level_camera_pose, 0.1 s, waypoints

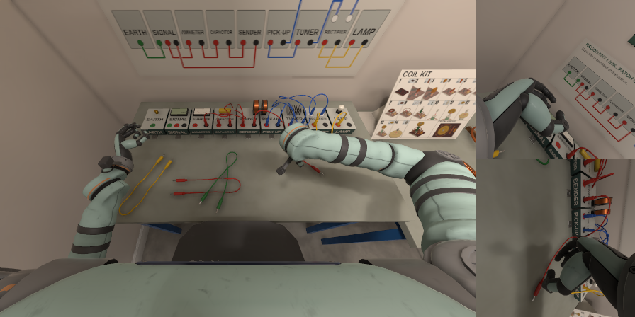R 209 496 277, 55 81 -17, -26 37 89, 11, tips 15 22 90, 15 56 91, 5 36 62. L -291 377 328, 65 0 76, 76 0 -65, 11, tips 15 -23 90, 14 -57 91, 5 -37 62. Base. Head 0 55. Camera 576, 0 87 50, 100 0 0
R552624319555581483474537589011t500500500i500500500m500500500 L427594332565500576576500435011t500500500i500500500m500500500 B500500500 E500500

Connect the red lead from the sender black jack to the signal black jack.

R560625320531592478513519597012t500499500m500500501 L427594332565500576576500435012t500501500i499499500m500500499 B501501500 E500499
